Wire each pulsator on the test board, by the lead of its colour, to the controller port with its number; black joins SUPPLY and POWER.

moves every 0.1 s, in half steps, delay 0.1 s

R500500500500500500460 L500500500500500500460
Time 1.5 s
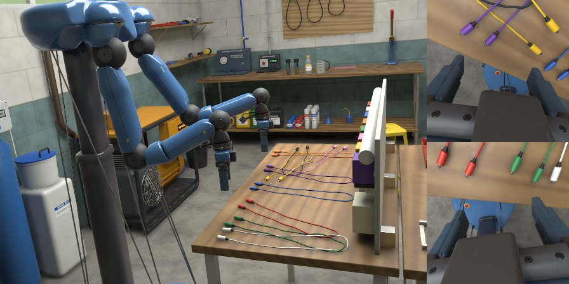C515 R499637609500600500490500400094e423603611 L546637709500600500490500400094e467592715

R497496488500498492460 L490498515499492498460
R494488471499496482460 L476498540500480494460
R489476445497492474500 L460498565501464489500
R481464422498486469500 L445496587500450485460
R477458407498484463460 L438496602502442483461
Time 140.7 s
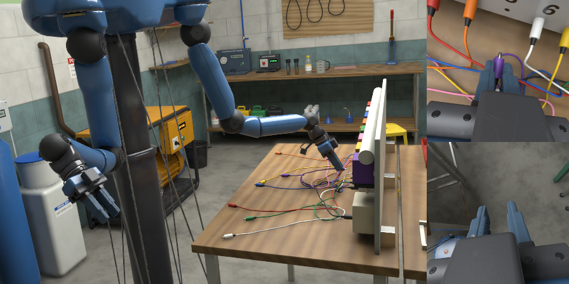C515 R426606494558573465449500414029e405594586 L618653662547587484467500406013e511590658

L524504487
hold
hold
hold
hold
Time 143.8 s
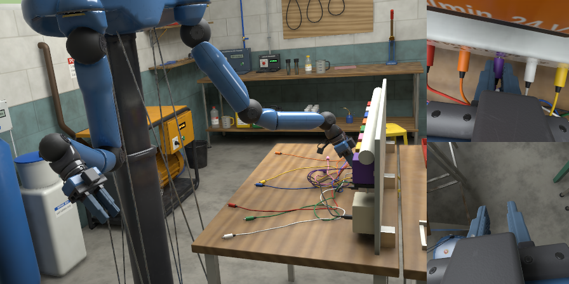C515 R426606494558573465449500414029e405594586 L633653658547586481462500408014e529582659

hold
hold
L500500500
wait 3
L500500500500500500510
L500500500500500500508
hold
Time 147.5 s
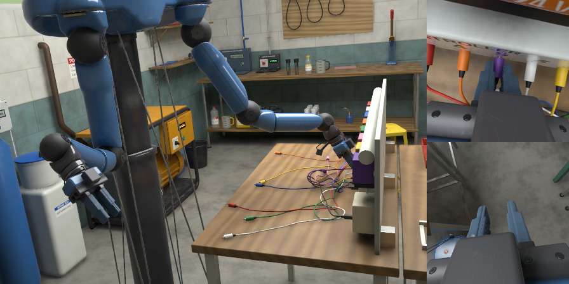C515 R426606493558573465448500414029e406594586 L633653658550584480462500407014e527584659

hold
hold
hold
hold
L498498501500500500510
L498498501500500500508
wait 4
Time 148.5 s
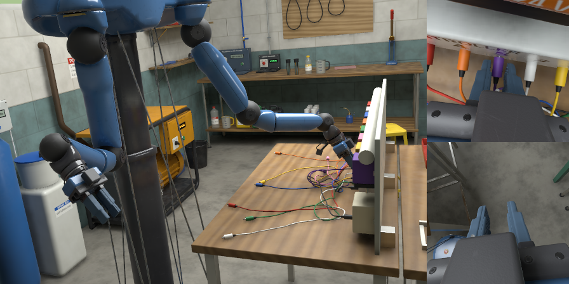C515 R426606493558573465448500414029e406594586 L633653659550584480462500407022e527584659

hold
L498500501501500502500
L492500502502502508478
L493498504500502508500
hold
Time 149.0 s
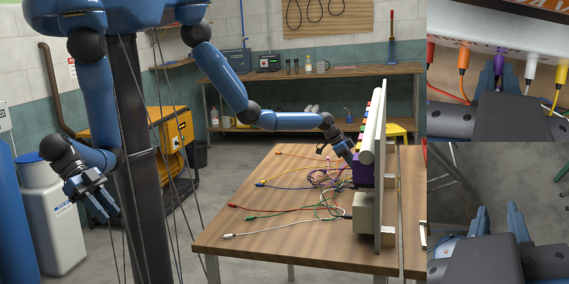C515 R426606493558573465448500414029e406594586 L632653659547586480461500408014e527583659

L496500501
hold
hold
hold
L498500501501500498500
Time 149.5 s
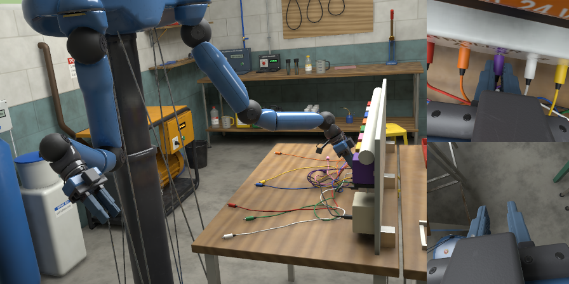C515 R426606493558573465448500414029e406594586 L632653659546586480461499408014e528583659

L500502500501500496500
L504500499
L506500498
L513498494
L520498490499500498500
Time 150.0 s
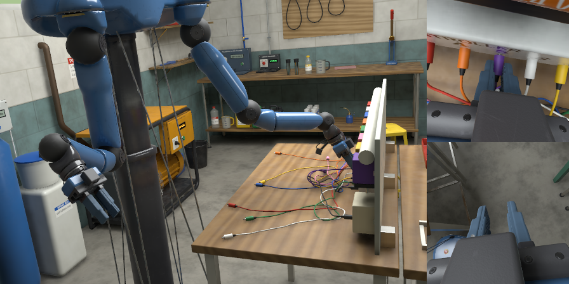C515 R426606493558573465448500414029e405594586 L632653659548586480461500408014e528583659

L523498492
L519498493
L506498498
L495500504
L492500502
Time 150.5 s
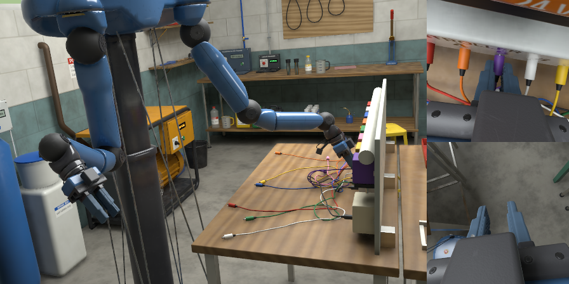C515 R426606494558573465448500414029e405594586 L632653659548585480462500408014e528583659

hold
hold
hold
L498498501500500500500 B500500500
hold
hold
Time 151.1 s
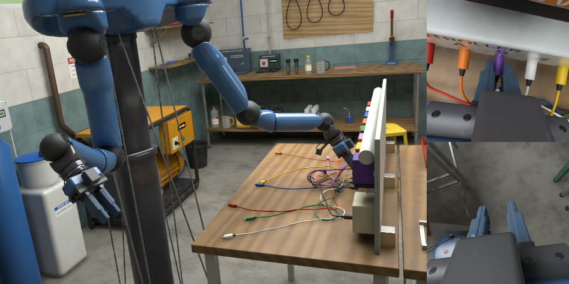C515 R426606493558573465448500414029e406594586 L632653659549585480462501408014e527584659

hold
hold
hold
hold
hold
L498498501500500500514
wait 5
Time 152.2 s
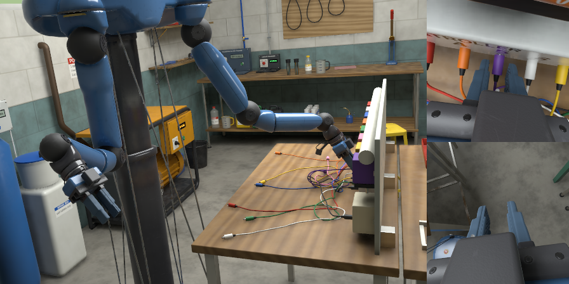C515 R426606493558573465448500414029e406594586 L632653659549585480462501408028e527584659

L500500500500500500506
L492490502
L481472505499498502500
L459460501499486504500
L439456488502470508500
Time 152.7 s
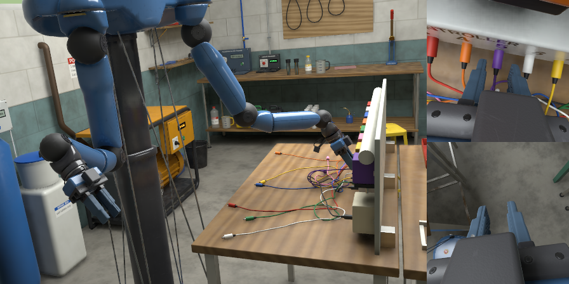C515 R426606493558573465448500414029e406594586 L629649660548585481464500407034e524585659

L421460470503456512500
L411466454501448512500
L404476445499444513500
L401480442500442515500
L401482440498442515500
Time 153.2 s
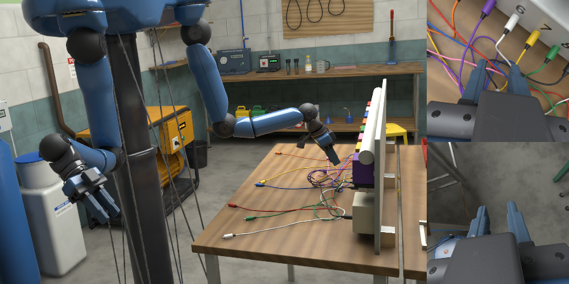C515 R426606493558573465448500414029e406594586 L606640649543590503508499400034e503592652

L402484437495442514500
L402484437495442514500
L402484437493444514500
L414486444493452512500
L434488456494464508500
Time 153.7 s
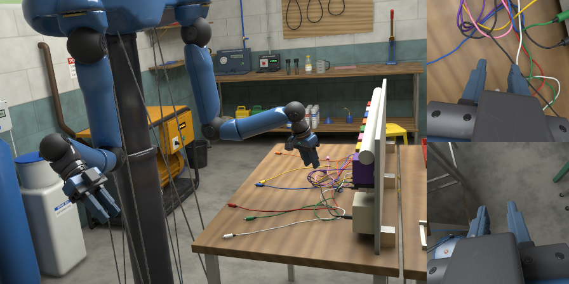C515 R426606493558573465448500414029e406594586 L580635632526595517557499418034e492594651

L459494472497478505500
L482498488
hold
hold
hold
